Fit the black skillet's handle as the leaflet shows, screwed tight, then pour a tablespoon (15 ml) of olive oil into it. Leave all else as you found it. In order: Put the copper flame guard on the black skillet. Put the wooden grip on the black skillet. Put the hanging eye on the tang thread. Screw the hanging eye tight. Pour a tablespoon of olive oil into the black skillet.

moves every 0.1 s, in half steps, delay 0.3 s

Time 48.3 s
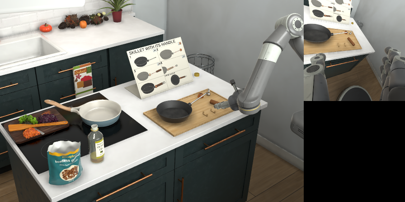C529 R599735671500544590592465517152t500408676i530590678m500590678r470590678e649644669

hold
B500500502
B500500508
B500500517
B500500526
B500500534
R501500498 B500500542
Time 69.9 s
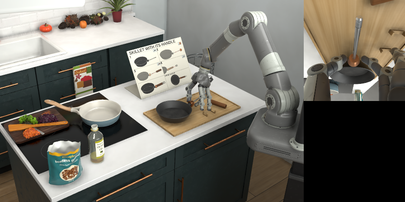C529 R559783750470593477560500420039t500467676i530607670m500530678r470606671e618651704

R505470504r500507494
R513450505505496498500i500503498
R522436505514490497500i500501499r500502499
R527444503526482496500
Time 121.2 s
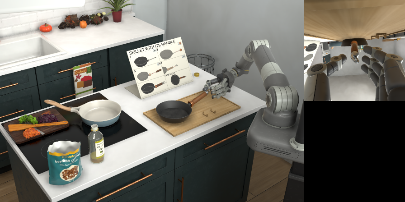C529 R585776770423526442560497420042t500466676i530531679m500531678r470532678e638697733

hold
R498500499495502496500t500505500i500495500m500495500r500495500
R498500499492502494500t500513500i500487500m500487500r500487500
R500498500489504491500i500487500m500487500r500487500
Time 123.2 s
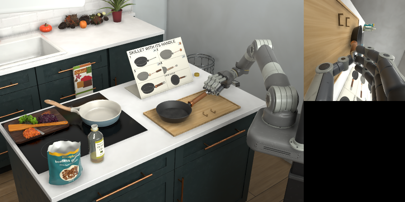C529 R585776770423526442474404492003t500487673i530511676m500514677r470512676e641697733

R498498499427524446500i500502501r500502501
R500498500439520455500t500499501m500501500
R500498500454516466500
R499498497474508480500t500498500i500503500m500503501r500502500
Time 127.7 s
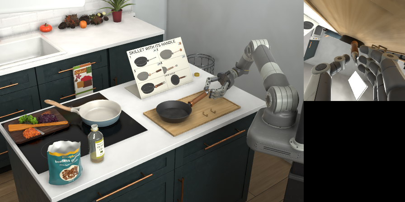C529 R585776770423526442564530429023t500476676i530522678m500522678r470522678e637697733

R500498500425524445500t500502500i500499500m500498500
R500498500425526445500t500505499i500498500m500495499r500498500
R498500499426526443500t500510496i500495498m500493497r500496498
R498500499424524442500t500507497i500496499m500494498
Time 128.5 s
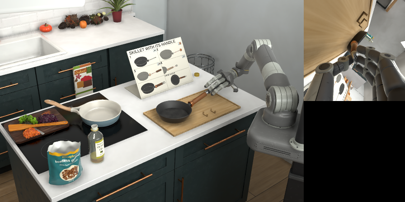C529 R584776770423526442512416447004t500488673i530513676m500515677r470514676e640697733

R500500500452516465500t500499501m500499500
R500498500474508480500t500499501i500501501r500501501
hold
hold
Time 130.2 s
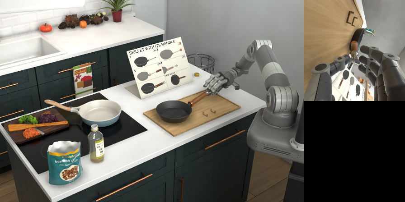C529 R585776770423526442502410457028t500474675i530526678m500526678r470526678e641697733

R500500500573478554500
R498500499571476553500
R498500499573476554500
R500500500575476555500
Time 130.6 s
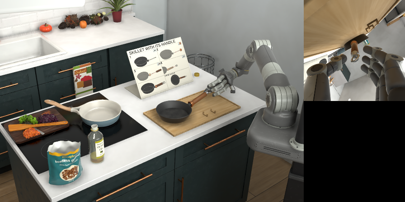C529 R585776770423526442544455422041t500467675i530531678m500532678r470531678e640697733

R503500499575476555500
R500498500576476556500
R498500499576474556500
R498500499575474555500
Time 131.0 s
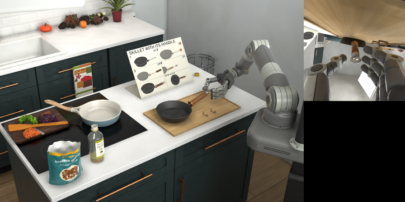C529 R585776770423526442563523426041t500467675i530532678m500532678r470531678e638697733

R500500500566478549500
R502500501552482541500
R500500500533488525500
R501500498511496509500
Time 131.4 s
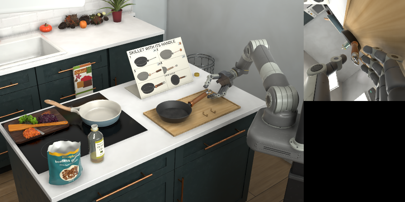C529 R584776770423526442550581470041t500467675i530532678m500532678r470531678e636697732

hold
hold
Rt500501500i500499500m500499500r500499500
Rt500504500i500496500m500496500r500496500
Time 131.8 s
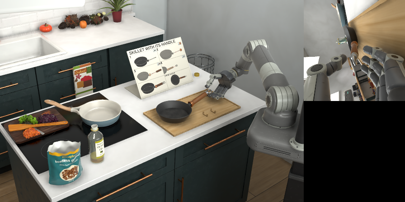C529 R585776770423526442533594498041t500467675i530532678m500532678r470531678e635697732

hold
Rt500504500i500496500m500496500r500496500
Rt500504500i500496500m500496500r500496500
Ri500496500m500496500r500496500
Rt500504500i500496500m500496500r500496500
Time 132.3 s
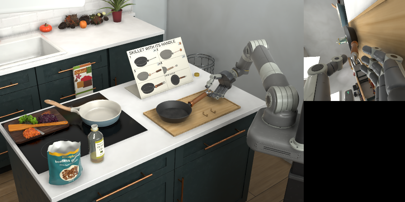C529 R585776770423526442533594497036t500469675i530529678m500529678r470528678e635697733

Ri500496500m500496500r500496500
Rt500504500i500496500m500496500r500496500
Ri500496500m500496500r500496500
Rt500503500i500496500m500496500r500496500
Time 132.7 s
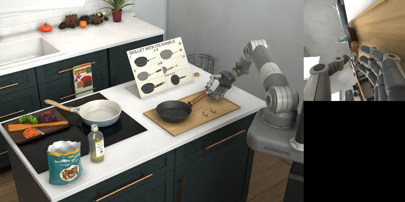C529 R585776770423526442534594497028t500473675i530524678m500524678r470524678e635697733

Rt500503500i500496500m500496500r500496500
Rt500503500i500496500m500496500r500496500
Rt500503500i500496500m500496500r500496500
Rt500503500i500496500m500496500r500496500
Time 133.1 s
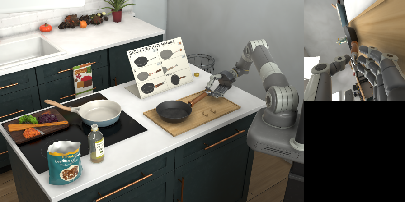C529 R585776770423526442534594497019t500477675i530520678m500520678r470519678e635697733

Rt500503500i500496500m500496500r500496500
Rt500503500i500496500m500496500r500496500
Rt500503500i500496500m500496500r500496500
Rt500503500i500496500m500496500r500496500
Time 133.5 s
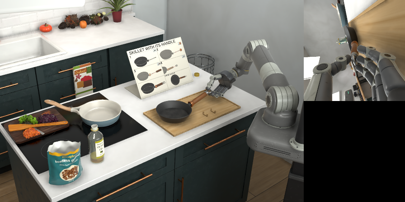C529 R585776770423526442534594497012t500480675i530515678m500515678r470515678e635697733

Rt500503500i500496500m500501500r500496500
R498500499t500501500i500500499m500499500r500501500
Rt500503499i500499499m500497499r500500499
Rm500497499
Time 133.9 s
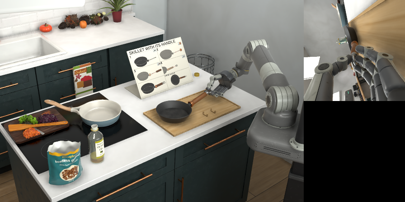C529 R585776770423526442534594497005t500483675i530511678m500512678r470510678e635697733

R500500500492502492500
R500500500480508485500t500503499m500497499r500499500
R498500499458514470500t500504498i500499500m500497499e515498500
R499500497438520452500e539496501
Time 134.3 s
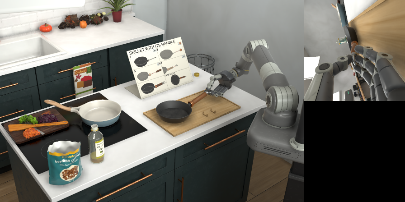C529 R585776770423526442534594496005t500484675i530509677m500512678r470509677e635697733

R500500500427524446500t500503499e543500501
R500498500425526445500
R500498500431524447500
R498498499439522453500
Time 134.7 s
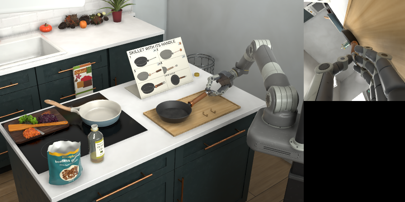C529 R585776770423526442556572459004t500484675i530508677m500512678r470508677e640697733

R498498499449518461500t500503499
R498498499457514469500
R500498500461512473500t500504498m500495498r500499500
R500498500467512475500t500505498i500499500
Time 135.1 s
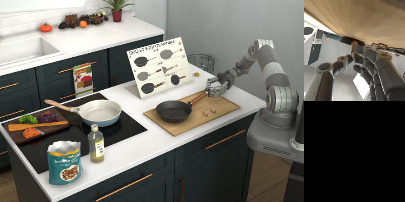C529 R585776770423526442563518424005t500484675i530508677m500513678r470508677e642697733

R501498498469512476500t500506498m500494498r500498500
R498498499469510476500i500498500
R498498499469510476500t500507497i500498499m500493498r500498499
R500498500468512478500t500508497i500498499m500492498r500498499
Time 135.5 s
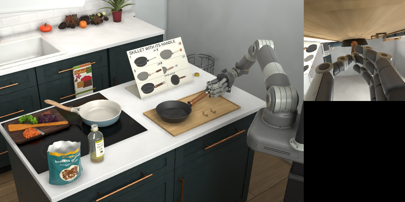C529 R585776770423526442556483419005t500484675i530508677m500513678r470507677e643697733

R500498500476510484500t500509496i500498499m500492497r500498499
R498498499489504491500t500510496m500491497
Rt500511496
Rt500511495i500498499m500490496r500498499
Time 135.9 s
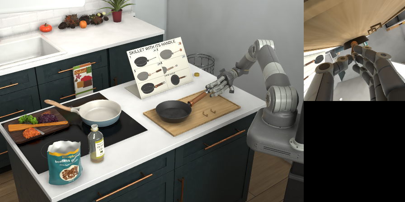C529 R585776770423526442544456422005t500484675i530506676m500513679r470505676e643697733

hold
Rt500512495m500489496r500498499
hold
R500498500493504495500t500513494i500498499m500488495r500498499
R500498500484506487500
R501498498477508482500t500515493i500498499m500487495
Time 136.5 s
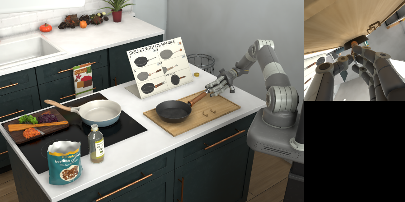C529 R585776770423526442543453423005t500485675i530504675m500513679r470503675e643697733

R500498500475510481500
R498498499475510481500t500516493i500498500m500486495r500498500
R498498499475510481500
R498500499476508484500t500517492m500484494r500498499
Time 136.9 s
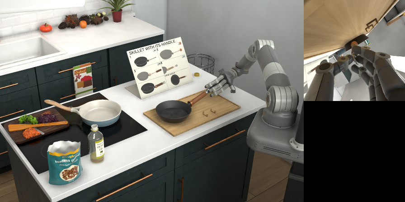C529 R585776770423526442536442427005t500485675i530502674m500514679r470502675e643697733

R498500499480506485500
R498500499487506490500t500518491i500498499m500483493r500498499
hold
R499498497499502497500
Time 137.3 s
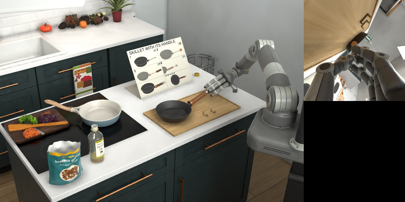C529 R585776770423526442523426437005t500486675i530500674m500514679r470500674e644697733

hold
R498500499
hold
R498500499492504492500
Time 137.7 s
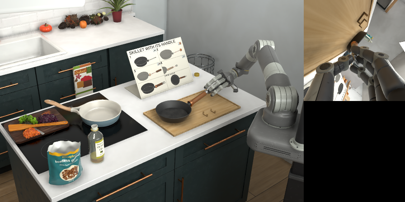C529 R585776770423525442519422441005t500486675i530499674m500514679r470498673e644697733

R498498499482508486500
R498498499475510481500
R498500499472510478500
R498500499471510477500
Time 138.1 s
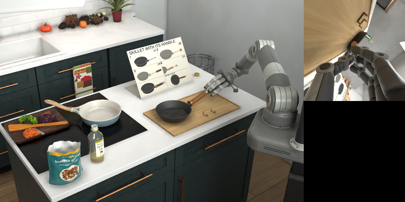C529 R585776770423525442518421442005t500486675i530499674m500514679r470498673e644697733

R498500499471510477500
R498500499474510478500
R498500499479508483500
R498500499486506488500
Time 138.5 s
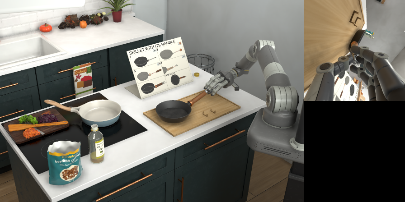C529 R585776770423525441502409458005t500486675i530499674m500515679r470498673e644698733

hold
hold
R498500499488506488500
R498500499476510479500
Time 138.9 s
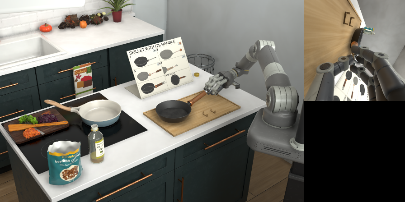C529 R585776770423525441490405472006t500486675i530499674m500515679r470498673e644698733

R498500499474510478500
R498500499479508483500t500517492
R496500498488504488500
R497500497494502493500
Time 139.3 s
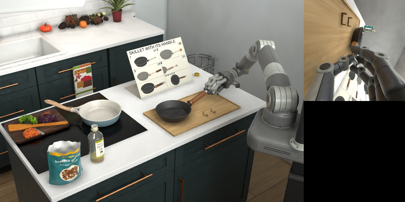C529 R585776770423525442483403480007t500486675i530499674m500517679r470498673e644697733

R497500497
hold
R496500498497502497500t500516492m500478491
R496500498489504489500
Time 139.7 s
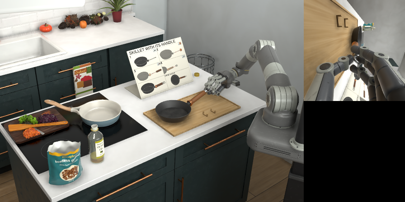C529 R585776770423525442476403490008t500486675i530499674m500518680r470498673e644697733

R498500499479508483500
R499498497472510478500
R499498497471508477500t500517492m500476490
R498498499472508478500t500518491m500482494
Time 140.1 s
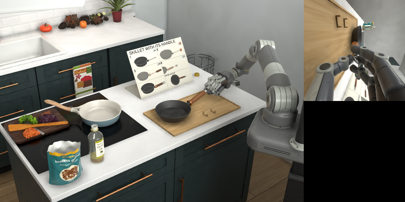C529 R585776770423526442473404493008t500486675i530499674m500518680r470498673e644697733

R498500499474508480500i500499500r500501501
R499500497478508484500t500514494m500488496
R500500500484506487500t500513494m500487495
R500500500490504492500i500499500m500486495r500499500
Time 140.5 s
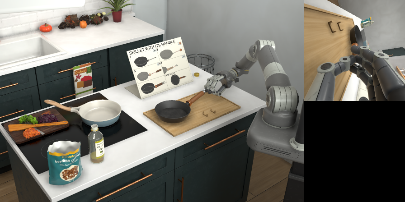C529 R585776770423526442458410516000t500492672i530499674m500509677r470496673e644697733

Rt500513494i500498500r500498500
Rt500513493
Rt500513493m500484494
Rt500514493
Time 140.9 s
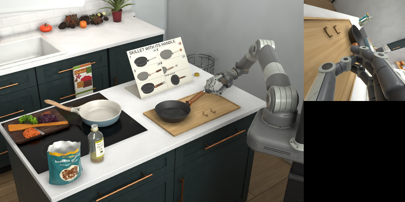C529 R585776770423526442451418529000t500494672i530498674m500511678r470497674e644697733

Rm500485495
R505498504t500505497i500508502m500493497r500508502
R511496509t500477504i500527506m500511501r500528506
R522494516t500459504i500554505m500538501r500554505
R530490521t500453503i500546503m500546500r500546503
R534480523
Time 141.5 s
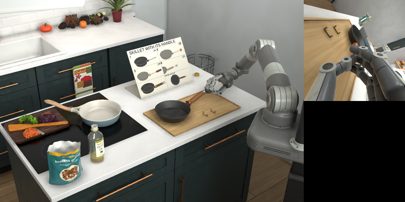C529 R585776771423526442451418529000t500494673i530497674m500512679r470497674e644697733

R533470525t500476498i500518498r500518498
R524446516t500487499
R507418503t500493499m500501499
R484418482497502497500
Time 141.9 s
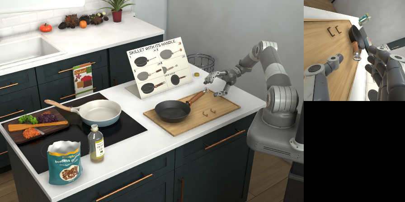C529 R591773775423526442451418529076t500452677i530547680m500552680r470547679e649699733

R462440460495506491500
R447464445494508489500
R438478435493508486500
R434492429494508484500
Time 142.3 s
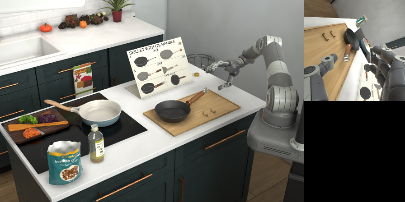C529 R593758776422527443450419530093t500440676i530557678m500557678r470557678e651689730

R429502425494510484500
R425506421492510484500
R424506418492510484500
R422504418492512484500
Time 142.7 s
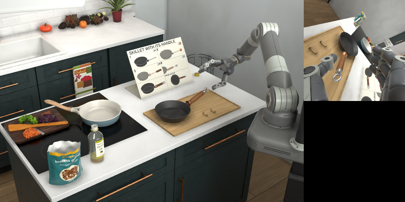C529 R579753762422532447444426538094t500440676i530557678m500557678r470557678e640669722

R422506418492512484500
R420506417493512486500
R420506417492514488500
R422506418492514488500
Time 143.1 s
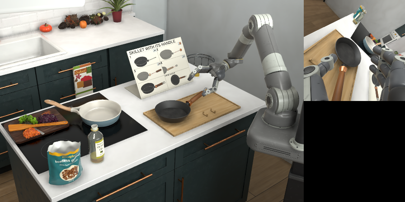C529 R562755744421538452440436548094t500440676i530557678m500557678r470557678e628656711

R422506418492514488500
R420506417491514490500
R421506415491516490500
R422506418491516490500
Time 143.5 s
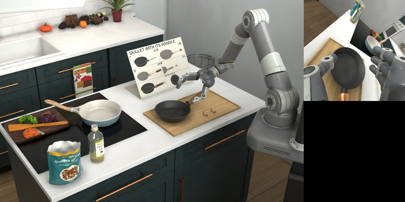C529 R544756725420543457440446558094t500440676i530557678m500557678r470557678e619647700

R422506416490518492500
R422508418490520494500
R422506418487520495500
R421506415487520495500
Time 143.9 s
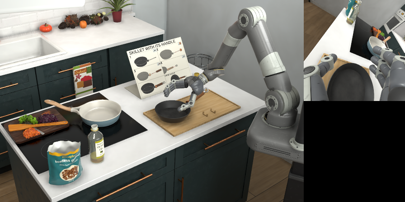C529 R526758707419546463443455569094t500440676i530557678m500557678r470557678e611642690

R420506417487522495500
R420506417487522495500
R420506417489522495500
R420506417487522495500
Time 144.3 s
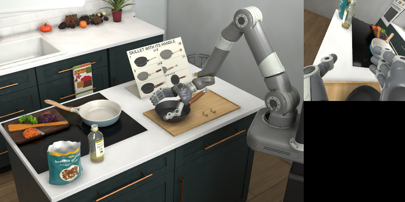C529 R509760688417547471452465581094t500440676i530557678m500557678r470558678e604640682

R420506417486522496500e448510452
R420506417486524496500
R420506417484524496500
R421504419486524496500
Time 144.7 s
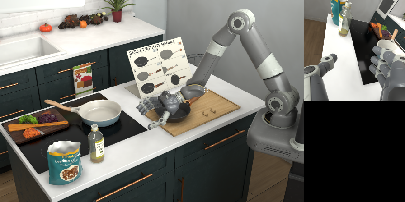C529 R491762670415549480465476590094t500440676i530558678m500557678r470558678e595641675

R422504422486522496500
R429504427486520498500
R435504438487520499500e460520434
R445502449492516499500
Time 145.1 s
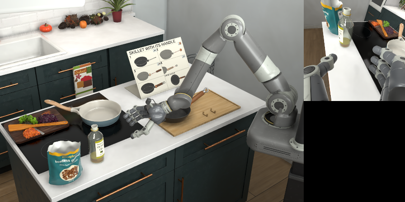C529 R474763651414550489480488597094t500440676i530558678m500557678r470558678e584644663

R456500456494512500500
R471500475496510500500
R488498493
hold
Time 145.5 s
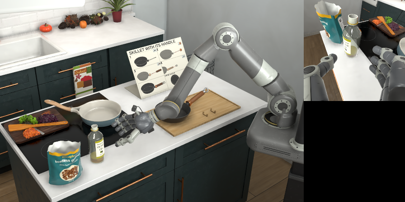C529 R460765636415552495493498600094t500440676i530558678m500557678r470558678e575649650

hold
R478512502
R454524502
R447524502
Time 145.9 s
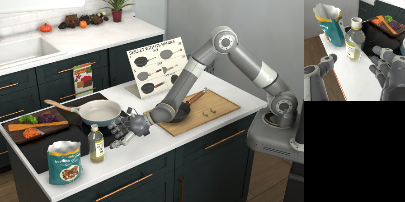C529 R456765633414552498498500600094t500440676i530558678m500557678r470558678e573650646

R452518502
R459512500
R461512501
R463510500
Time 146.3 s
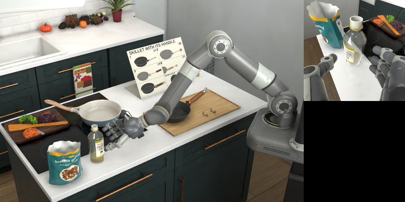C529 R448769633414552498498500600094t500440676i530558678m500557678r470558678e568656646

R470506498
R477504499
R480504500500500500500
hold
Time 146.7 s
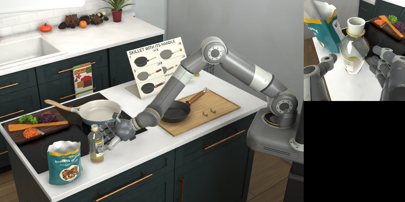C529 R439772633414552498498500600094t500440676i530558678m500557678r470558678e563662645

hold
hold
hold
Rt500505500i500496500m500496500r500496500
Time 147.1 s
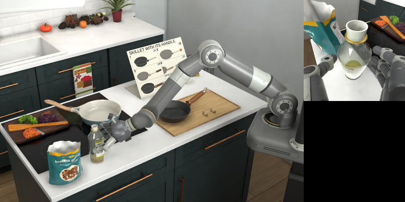C529 R435773633415552498497500600094t500440676i530558678m500557678r470558678e561665645

Rt500513500i500488500m500488500r500488500
R500500500i500488500m500488500r500488500
Rt500512500i500488500m500488500r500488500
Rt500511500i500488500m500488500r500488500
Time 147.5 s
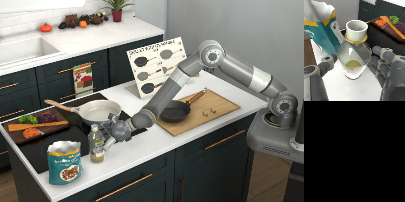C529 R435773633414552498498500600090t500442676i530556678m500555678r470556678e561665645

Rt500502500i500499500m500499500r500499500
Rt500505500i500500499m500499500r500499500
Rt500514498i500497499m500494499r500495499
Rt500522495i500491498m500489498r500489498
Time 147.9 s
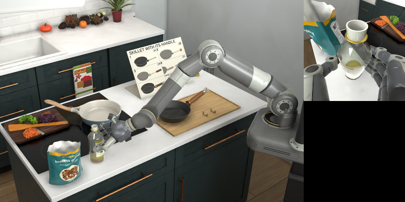C529 R435773633414552498498500600066t500453676i530541678m500543678r470543678e561665645

Rm500488498
R499496502t500523495i500489499m500484498r500485498
R499478502m500484497
R503458503
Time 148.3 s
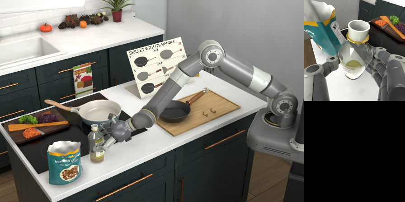C529 R435773633414552498498500600064t500456676i530540677m500544678r470544678e561665645

R521442517493506501500
R541438537486514503500
R563458561478520506500e547448539
R581482577471526507500
